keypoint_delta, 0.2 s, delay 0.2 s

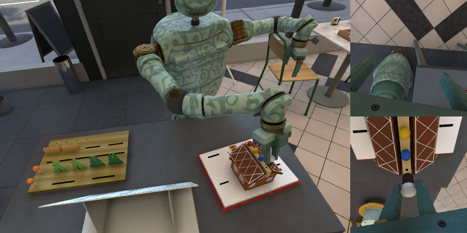R 277 573 384, 12 96 -24, 89 0 46, 24. L 550 563 913, 0 100 0, -4 0 -100, 110. Base. Camera 763, -5 69 73, 100 7 0

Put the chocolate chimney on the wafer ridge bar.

R500519500504499502496499497 L500500500 B500500500
